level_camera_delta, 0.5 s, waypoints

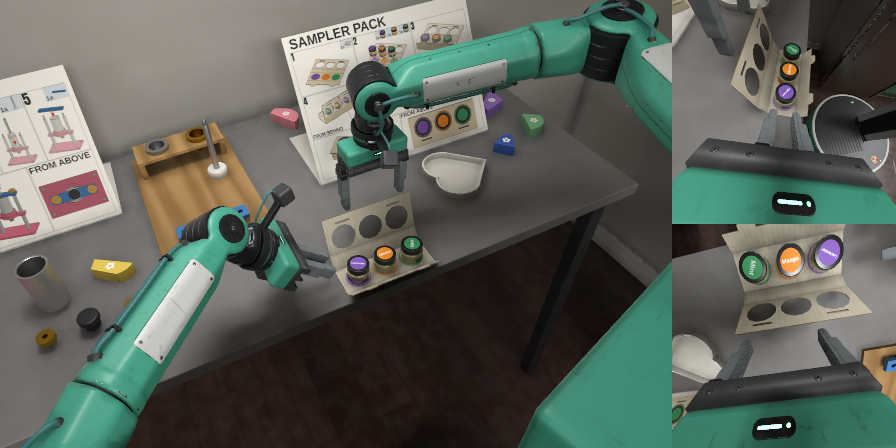R 33 629 703, 0 100 -1, -91 0 -41, 97. L -55 649 555, 66 68 31, 41 1 -91, 21. Camera 716, -4 71 71, 100 5 0

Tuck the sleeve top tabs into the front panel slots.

R500500499501500500500 L496516500504502491589
